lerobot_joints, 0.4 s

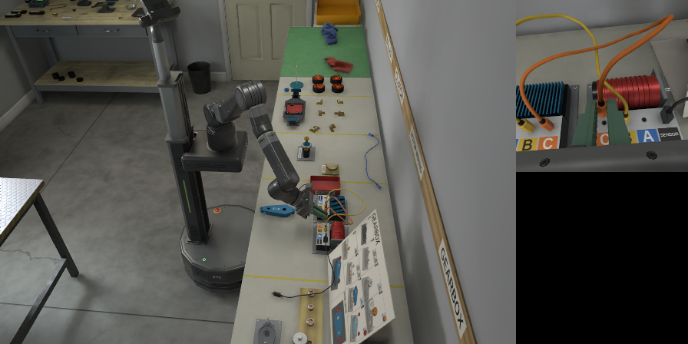R joints 54 60 63 69 43 -101, 567 -491 102, 80 0 -61, -1 -100 -1, 11. Torso joints 533. Base. Camera 511 -1749 1350, -12 77 -63, 99 12 -5
{"j1.pos": 53.7, "j2.pos": 60.3, "j3.pos": 63.2, "j4.pos": 69.2, "j5.pos": 43.2, "j6.pos": -101.3, "grip.pos": 10, "t1.pos": 532.6, "forward.pos": 0.0, "left.pos": 0.0, "turn_left.pos": 0.0}

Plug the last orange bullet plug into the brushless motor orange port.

{"j1.pos": 54.1, "j2.pos": 61.4, "j3.pos": 63.1, "j4.pos": 71.2, "j5.pos": 43.3, "j6.pos": -103.7, "grip.pos": 0, "t1.pos": 532.5, "forward.pos": 0.0, "left.pos": 0.0, "turn_left.pos": 0.0}
